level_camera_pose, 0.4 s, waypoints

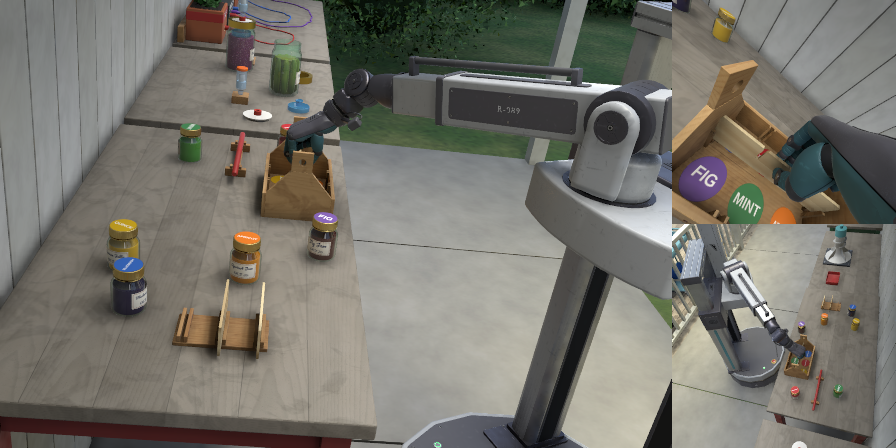R -3 646 1537, -5 100 2, -100 -5 -4, 0, tips 15 39 121, 23 54 121, 7 54 123, -8 28 65, -17 31 56. Base. Camera 1523, 6 45 89, 99 -12 0
R499662634495600502400495496000t500500500i500500500m500500500r500500500l500500500 B500500500

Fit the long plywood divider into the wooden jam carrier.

R499668634494600502400494496000t500510496i499495498m500495497r500500498l501501502
